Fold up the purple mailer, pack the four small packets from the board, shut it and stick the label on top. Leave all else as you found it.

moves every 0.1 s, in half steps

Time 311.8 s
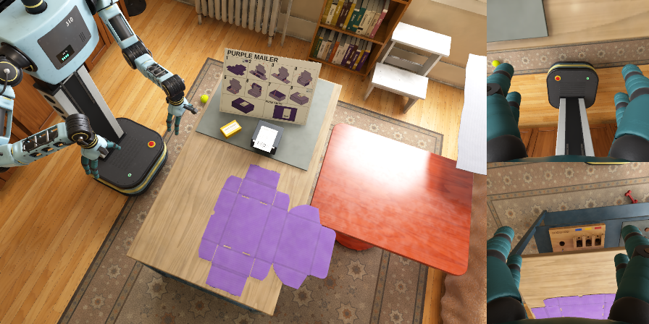C565 R386772374500600500543500590112t519434631i519566631m481566631r481434631e319737354 L449794435500600500456500410112t519566631i519434631m481434631r481566631e406763489

R506502500 L504504498
R507502498 Le492514514
Le503514523
Le511512529
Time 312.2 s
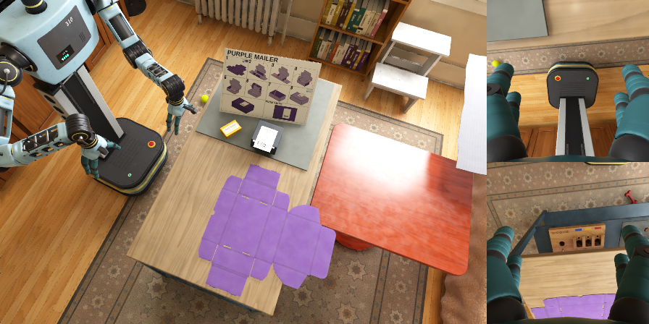C565 R386772374500600500543500590112t519434631i519566631m481566631r481434631e319737354 L449794435500600500456500410112t519566631i519434631m481434631r481566631e407763490

hold
hold
hold
hold
hold
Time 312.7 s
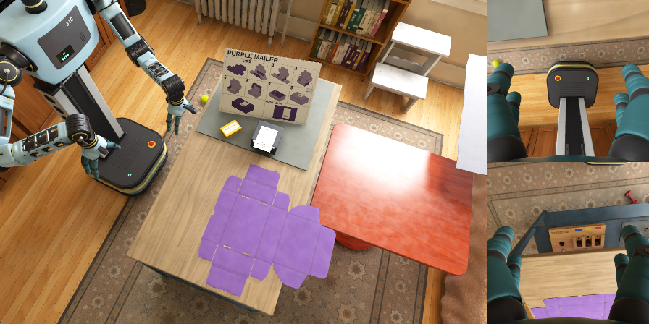C565 R386773374500600500543500590112t519434631i519566631m481566631r481434631e319737354 L449794435500600500456500410112t519566631i519434631m481434631r481566631e409763492

B501499500
B506494502
B514486505
B523477507
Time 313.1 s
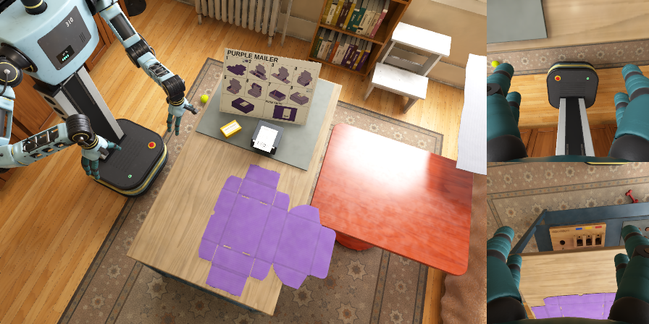C565 R387772372500600499543501590112t519434631i519566631m481566631r481434631e321737350 L450794433500600499457499410112t519566631i519434631m481434631r481566631e410763488

B530470509
L508506488 B536464510
B540459512
B544456513
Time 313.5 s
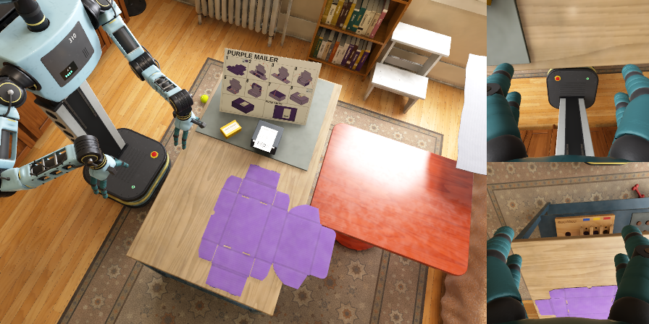C565 R398773353500600500540500592112t519434631i519566631m481566631r481434631e332737331 L459794416500600500459500409112t519566631i519434631m481434631r481566631e417763471

B547454515
B549452515
B548452515
B546454514
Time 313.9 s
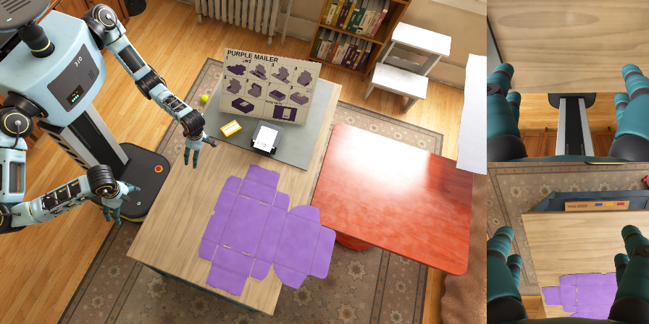C565 R413773329500600500536500593112t519434631i519566631m481566631r481434631e348737304 L471794394500600500464500407112t519566631i519434631m481434631r481566631e427763448

B543457513
B539462511
B533467510
B526474508
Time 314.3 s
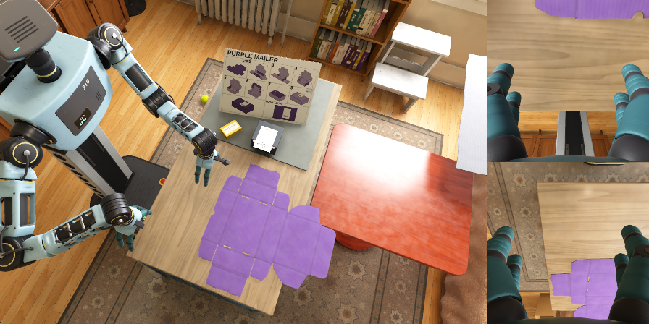C565 R426773310499600500533500594112t519434631i519566631m481566631r481434631e361737282 L482795377500600500467500406112t519566631i519434631m481434631r481566631e435763429

B522481506
B514489503
R480494512 L482494510
hold
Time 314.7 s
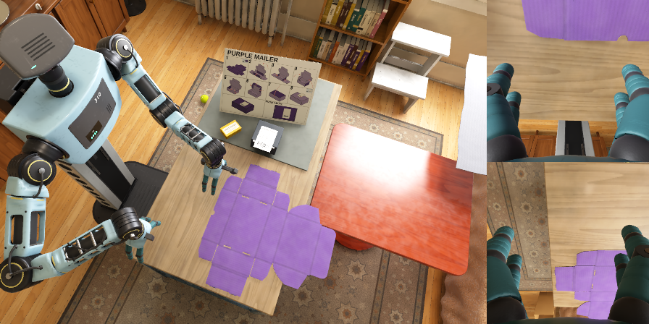C565 R433774302499600500532500595112t519434631i519566631m481566631r481434631e363735274 L488795370500600501468500405112t519566631i519434631m481434631r481566631e436765424

hold
hold
hold
hold
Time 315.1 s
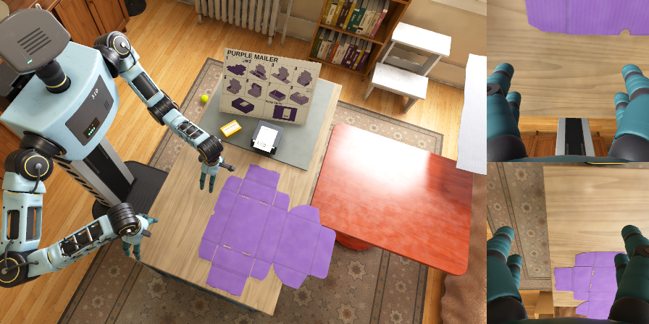C565 R431772304500600500532500595112t519434631i519566631m481566631r481434631e363735274 L486795372500600500468500405112t519566631i519434631m481434631r481566631e436765424

hold
hold
hold
hold
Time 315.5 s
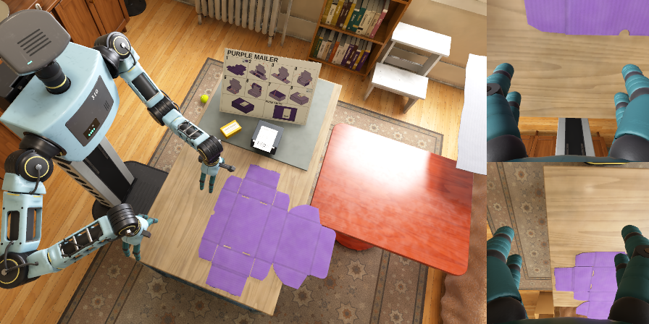C565 R431772304500600500532500595112t519434631i519566631m481566631r481434631e363735274 L486795372500600500468500405112t519566631i519434631m481434631r481566631e436765425

hold
hold
hold
hold
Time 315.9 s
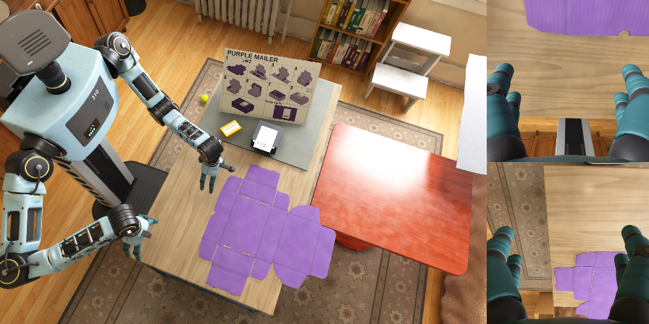C565 R431773304500600500532500595112t519434631i519566631m481566631r481434631e363735274 L486795371500600500468500405112t519566631i519434631m481434631r481566631e436765424

L506500503501502496500
L524498501504504484500
L558492500509510467500
L598478499516518443500e528478499
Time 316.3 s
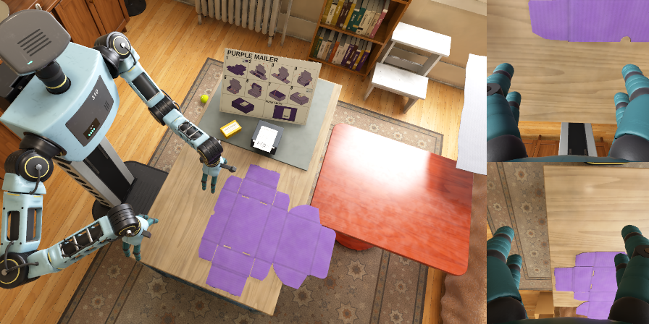C565 R431773304500600500532500595112t519434631i519566631m481566631r481434631e363735274 L488794371504600501467503406112t519566631i519434631m481434631r481566631e437764425

L641454499525530419500e537470502
L680418500540544394500e545462505
L706366492559560371500e557452510
L713306479581574351500e564444514
